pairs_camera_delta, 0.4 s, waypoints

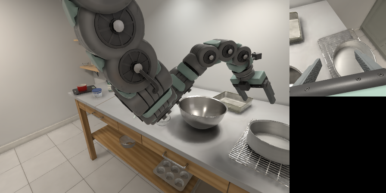R 494 10 645, 64 66 40, 46 9 -88, 93. Base. Camera 1391, -5 -92 -40

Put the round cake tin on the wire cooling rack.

position x=-1 y=-6 z=-4 rotation rx=-0.2 ry=+0.1 rz=+0.3 grip=+2 | base forward=+0 left=+0 turn_left=+0.0
